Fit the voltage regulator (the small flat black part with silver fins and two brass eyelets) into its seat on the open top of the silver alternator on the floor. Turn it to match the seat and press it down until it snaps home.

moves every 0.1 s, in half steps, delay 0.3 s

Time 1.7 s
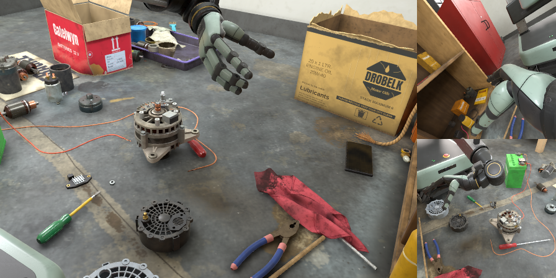C533 R522555402583538458454503411096t515488623i521606624m504606625r487607622e478531429

hold
R500504502
R500516502e500516500
R500534500e500534500
R498550502e498550500
R500554500e500554500
R500552500e500552500
R502552500e502552500
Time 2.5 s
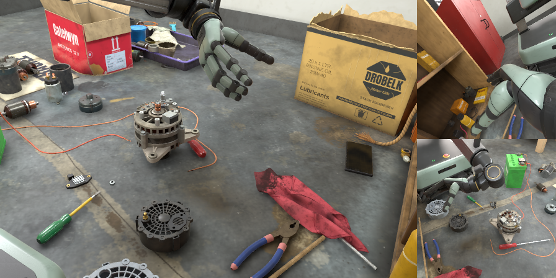C533 R522559402583538459454503411096t515488623i521606624m504606625r487607622e478534429

R500552500e500554500
R500552502e500554500
R500552502e500554500
R500546502e500548500
R500532500e500532500
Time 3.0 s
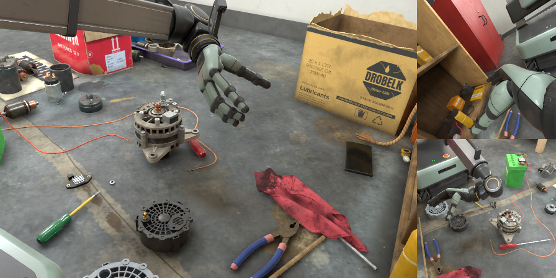C533 R522573402583538458454503411096t515488623i521606624m504606625r487607622e478549429

hold
hold
hold
hold
hold
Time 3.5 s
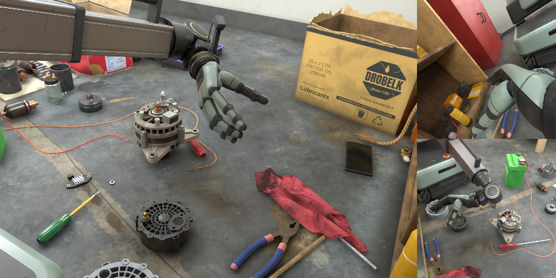C533 R522579402583538459454503411096t515488623i521606624m504606625r487607622e478555429

hold
Ri499500500m500496500
Ri497500500m500476497r500484501
Ri496500500m501450480r500456492
Ri495500500m502446456r502439465
Rm502467457r503454448
Rm501489475
Rm500498493r501497481
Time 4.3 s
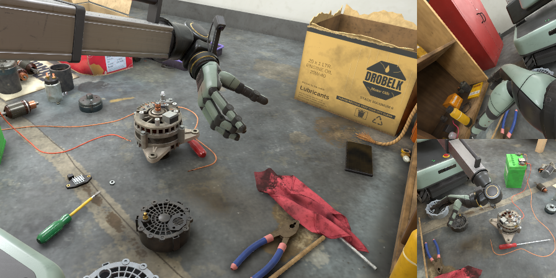C533 R522579402583538459454503411088t515488623i518605624m504578620r487585622e478555429

Rm500499495r500499494
Rr500501496
Rr500501497
hold
hold
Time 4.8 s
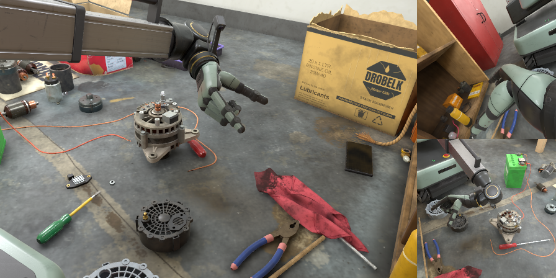C533 R522579402583538459454503411072t515488623i515605624m506544577r490540569e478555429

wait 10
R491504504489488502500t500501501i500493502
R482506509479474504500t500505502i500490502
R469506513464458508500t500508501i500488501
R461506515453446510500t500510501i500489497
R454504518447438513500t500510500i500490491
R454502520443436514500t500509498i500490487
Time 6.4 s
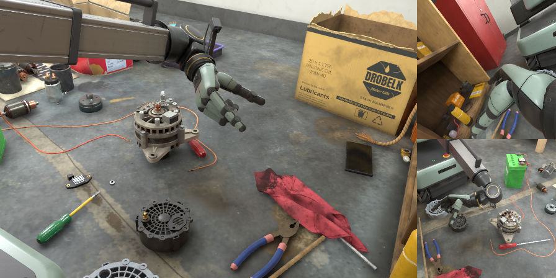C533 R521579403585537462460497408067t515489624i515599625m506544574r490541566e474557429

R456500520440438515500t500509493i501491486
R455498522438440515500t500511486i501491491
R456498520438442515500t500510485
R455498522438442515500t500509489
R455500522436444515500t501509495i501497500
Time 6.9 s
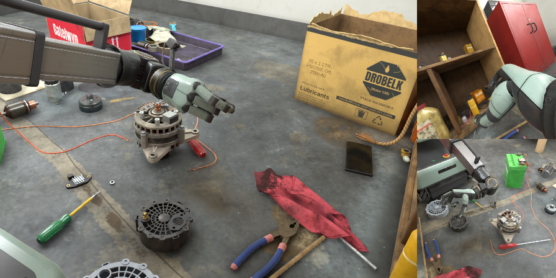C533 R512580408592537488505457410040t516506622i515580612m506544574r490541566e451566418

R455502522434444514500t500505500i501492498m500500499r500500499
R455506522435446512500t500500499i500499500m501500500r500499500
R456508520433446510500t501502499i500501500m500500501
R453510522433446508500t501507497i501494498m500500499r500500499
R451512521433446508500t500499500i500501500m499500500r500501500
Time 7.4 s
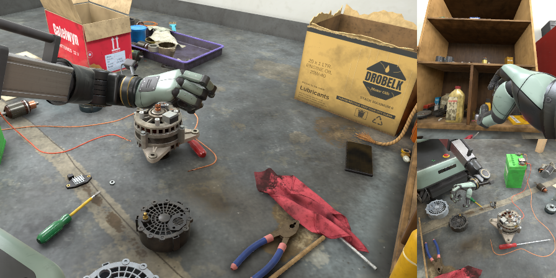C533 R502580414587548507545425452021t516521607i517571607m506544574r490541566e434567400

R450516519434446506500t500499500i500501500
R450520519434446504500t500498501i499504501m500500501r500500501
R448522517435444502500
R446526516435442500500
R444528516437442499500
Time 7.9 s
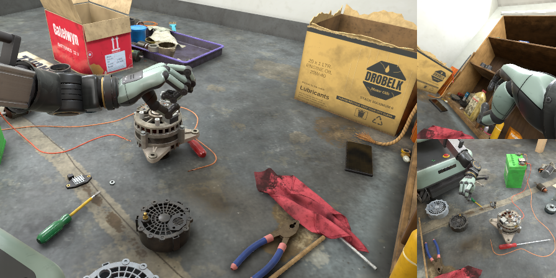C533 R491583419579560513558420517020t517522606i517570607m506544574r490541566e426562385

R442530516438440497500
R442532516440438497500
R440534515442436495500
R440536515444436494500
R438538515449434491500
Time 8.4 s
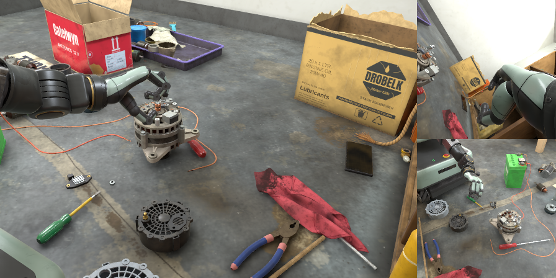C533 R476590423573567514532448579020t517522606i517571607m506544574r490540566e423555373

R443536512453438491500
R450534509458440494500
R450532509462440495500
R447536513462434495500
R443540512463428493500
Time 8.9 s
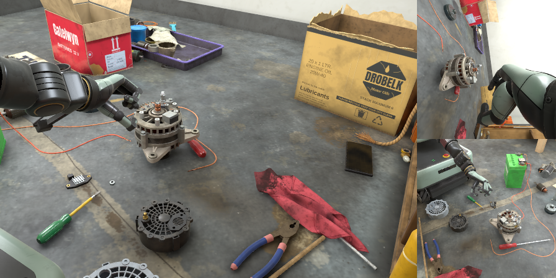C533 R464597427570569520489482598020t517522606i517571607m506544574r490540566e424552370

R441544509461424493500
R442544508463424493500
R444544508465422493500
R446546508464422495500
R446548508466420496500
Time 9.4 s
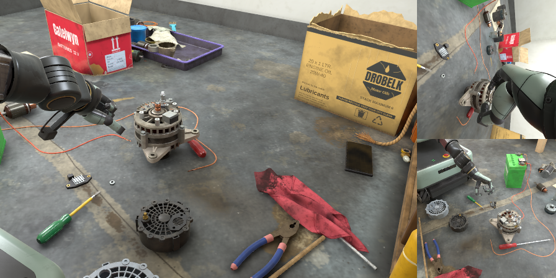C533 R451606429560573533441513580020t517522606i517571607m506544574r490540566e427551373

R446550506466422498500
R448550507465422500500
R448550507465422500500
R450552509463420501500
R449550511465424502500
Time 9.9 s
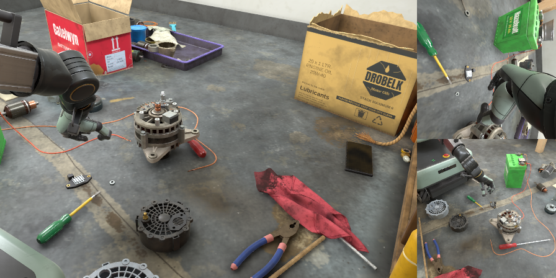C533 R437617431540580544409532525020t517522606i517571607m506544574r490540566e431554385

R455546512467434502500
R459540511471446501500
R468532510478460500500
R478522508484474499500
R489510504492486501500
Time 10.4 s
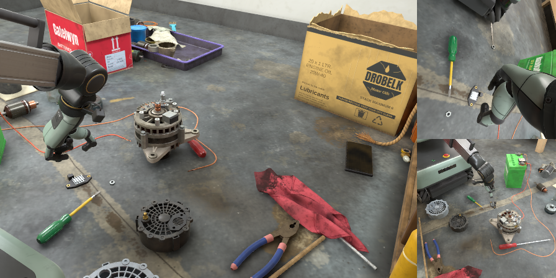C533 R424629432516591538413531461020t517522606i517571607m506544574r490540566e430562406

R497504504
hold
hold
hold
R503518507489500502500
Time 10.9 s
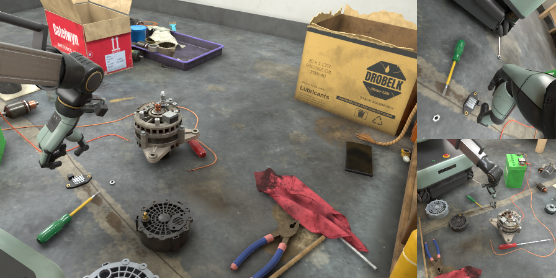C533 R420633433508595530423525441020t517522606i517571607m506544574r490540566e426567416

R506536513479500506500
R507554520468500508500
R509562520464500510500
R507560516464500508500
R504554511470500507500
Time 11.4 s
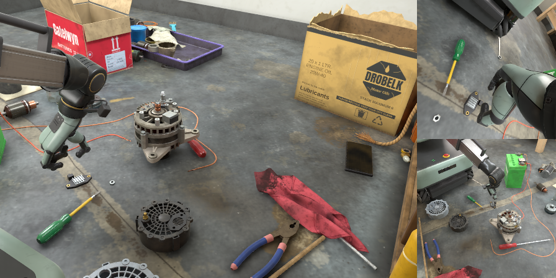C533 R420636433507597525423521440020t517522606i517571607m506544574r490540566e428570420

R501542506481498505500
R500534502
R500526500496500501500
R500518500
hold
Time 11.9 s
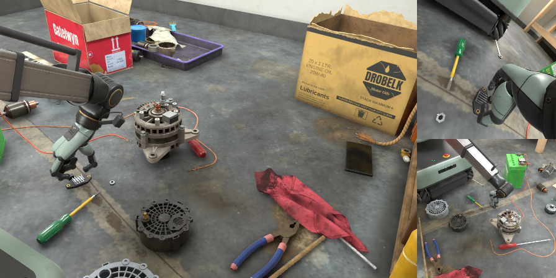C533 R421648436501600501423501437020t517522606i517571607m506544574r490540566e432585435

R500504500
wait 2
Ri500500501
Rt500502500i500499501
Rt501505500i501496501
Ri501495500
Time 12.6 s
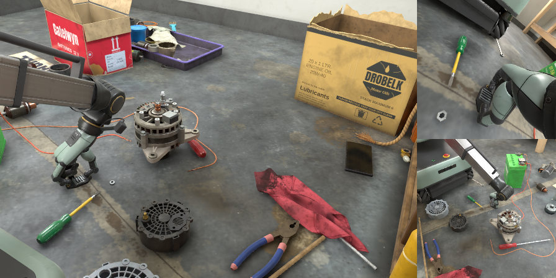C533 R421652436500600499423500437020t517522606i517571607m506544574r490540566e433589436

Ri500495500
Rt500502500i500495500
Ri500495500
Rt499497500i500495500
Rt500500499i500499499
Rt500506498i501495498m500500498r500500498
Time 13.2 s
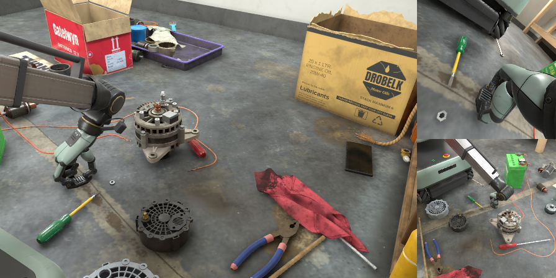C533 R421652436500600499423500437012t517527607i517565607m506544574r490540566e433589436

Rt501512496i501492496m500500497r500500497
R500500500t501512496i502490496m500500497r500500497
R500490500502500500500t501513495i502488495m500500497r500500497
R500474500506504499500m500500497r500500497
R502448498517512497500i502488494m500500497r500500497
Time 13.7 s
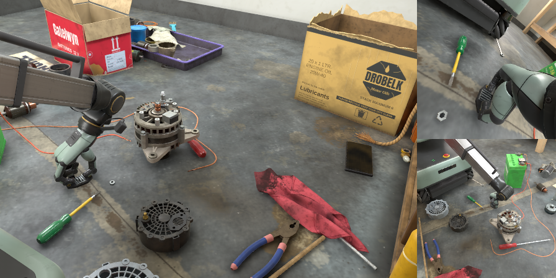C533 R421652436500600500423500437011t517527607i518564608m506544572r490540564e433589436

R506428499527524497500m500500497r500500497
R512404500535536496500
R521388506539548497500m500500497r500501497
R534376512536556501500
R547374521532562504500m500500497
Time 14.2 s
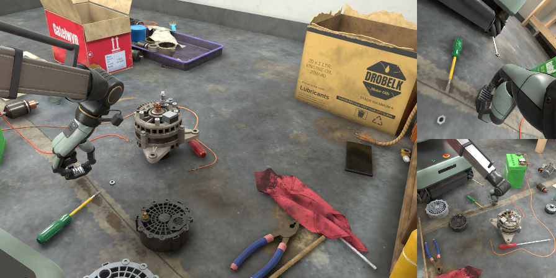C533 R422642436502599511417508445011t517528607i517564608m506544567r490540559e433580430

R560384529523566510500m500501498r500501499
R569396535514568515500
R580412541507568518500
R589422547507566520500m500501499r500501499
R600438553507566520500
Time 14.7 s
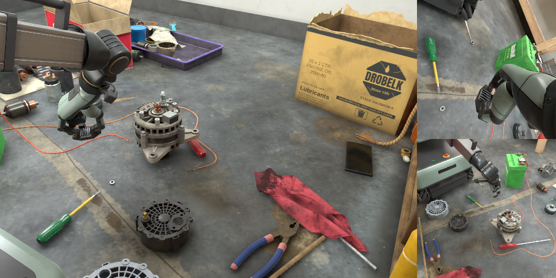C533 R432615441511594531402515491011t517528607i517564608m506544564r490542557e440555412

R608452557509566518500
R604470554510560514500
R593484548510552512500
R572496538508542510500
R554502528505530505500
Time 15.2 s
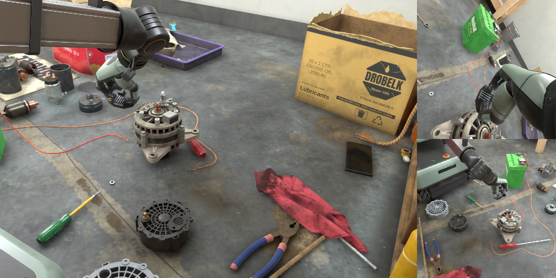C533 R453600452513595530409499542012t517528607i517564608m506545563r490543556e458544409

R530504516504518503500
hold
R502502502
hold
hold
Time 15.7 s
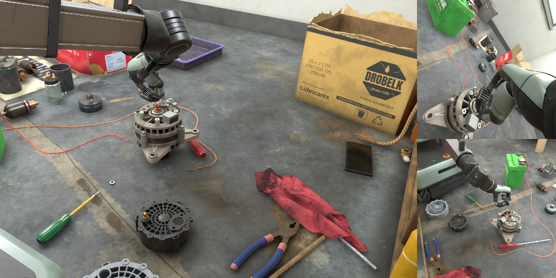C533 R467598458515594531423491564012t517528607i517564608m506545562r490543556e468545409

hold
hold
hold
R500502500
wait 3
R497512506489498504500
R496524511478498510500
R495536515468496517500
R497540516462498519500
R498540512462498517500
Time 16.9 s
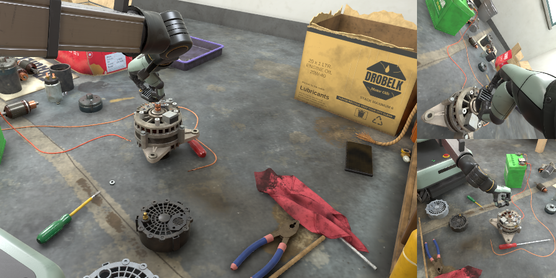C533 R467599458515594530424492564012t517528607i517564608m506545562r490543556e468546410

R498536510467500514500
R499532506478500508500
R499530504
R502526502
R504522503
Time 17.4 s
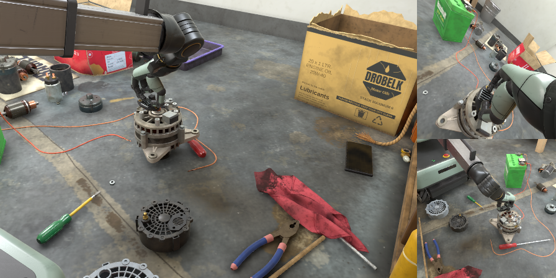C533 R466608460502600504423499564012t517528607i517564608m506545562r490543556e474551424

R504516503
R502514502
hold
hold
hold
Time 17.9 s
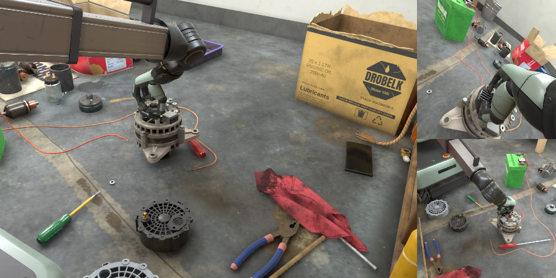C533 R466613461500600500423500564012t517528607i517564608m506545562r490543556e475555427

R500512500
R500522500
R500528500
R500534500
R500534500
hold
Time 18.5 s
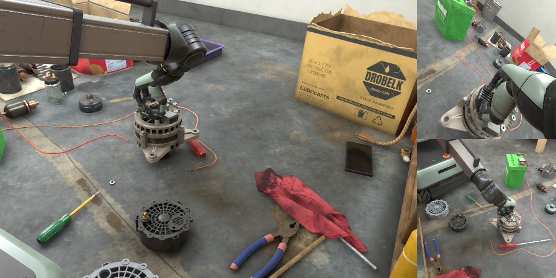C533 R466614461500600500423500564012t518528607i518564608m506545562r490543556e476556427

hold
R500524500
R500514500
R500506500
R500500500
R500496500
R500496500
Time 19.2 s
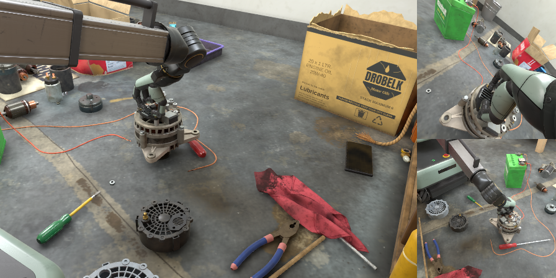C533 R466615461500600500423500564012t518528606i518565606m506545562r490543556e476557427

hold
hold
R500500500t500506497i501494497
R500502500t500500499i500500499
Rt500499500i500501500
R500500500i500501500
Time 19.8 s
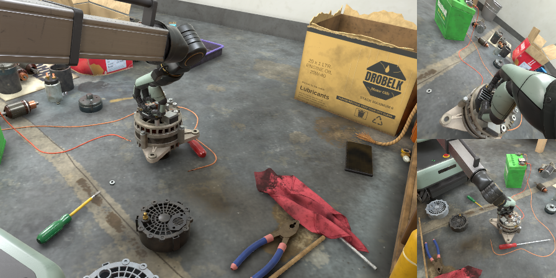C533 R466614461500600500423500564012t518528607i518564608m506545562r490543556e475556427

R500490500t500498500i500501500
R500476500502500500500t500498500i500502500
R497448493515500495500t500496500i500504500m500500501
R493424484529500487500t499498500i499504500m500499505r500498505
R489410473538500483500m500498507r500497506
R486412467538500481500m500498508r500498508
R487426469532500483500m500500506
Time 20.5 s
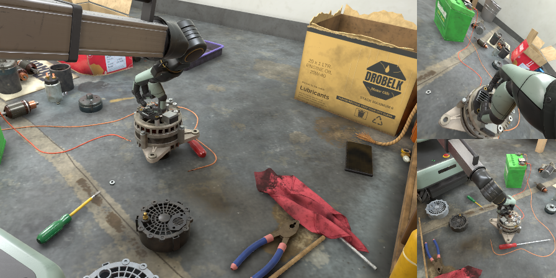C533 R466610461501600503423499564016t518525607i517567608m506545563r490543556e475553425

R490446476525500486500m500500504r500500504
R495470485
Rm500500501
Rm500500501
hold
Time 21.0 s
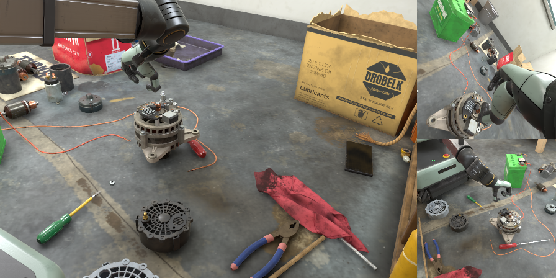C533 R463592455514595528423493563018t517524607i517570608m506544573r490540565e466539407

R500502502500500500500
hold
hold
hold
hold
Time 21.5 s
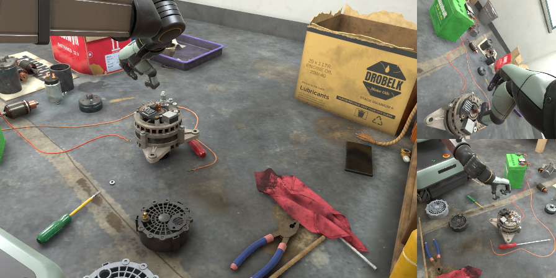C533 R463590455515594531422492563018t517524607i517570608m506543574r490540566e465538405

hold
hold
hold
hold
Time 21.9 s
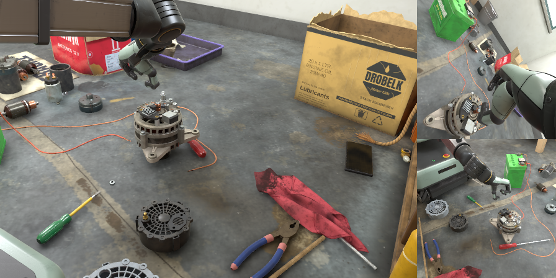C533 R463590455515594531422492563018t517524607i517570608m506543574r490540566e464538405

hold
hold
hold
hold
hold
hold
R500500500
done
